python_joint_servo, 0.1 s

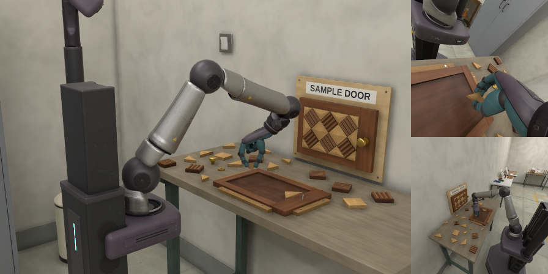R joints 29 35 21 79 16 97 -136, 478 -44 870, -2 4 -100, -58 81 4, 16, tips 15 31 124, 24 62 125, 6 62 125, -10 42 56, -22 42 51. Torso joints 494. Base. Camera -620 -1150 1377, 61 75 -26, 78 -63 0
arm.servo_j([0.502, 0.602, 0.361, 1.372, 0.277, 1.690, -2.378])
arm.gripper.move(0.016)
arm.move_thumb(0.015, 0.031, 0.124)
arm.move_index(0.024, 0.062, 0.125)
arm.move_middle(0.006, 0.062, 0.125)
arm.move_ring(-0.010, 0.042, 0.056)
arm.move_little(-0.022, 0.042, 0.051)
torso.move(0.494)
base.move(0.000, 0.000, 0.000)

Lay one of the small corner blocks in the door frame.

arm.servo_j([0.538, 0.485, 0.388, 1.588, 0.246, 1.647, -2.494])
arm.gripper.move(0.001)
arm.move_thumb(0.016, 0.045, 0.120)
arm.move_index(0.023, 0.055, 0.123)
arm.move_middle(0.006, 0.055, 0.122)
arm.move_little(-0.021, 0.041, 0.051)
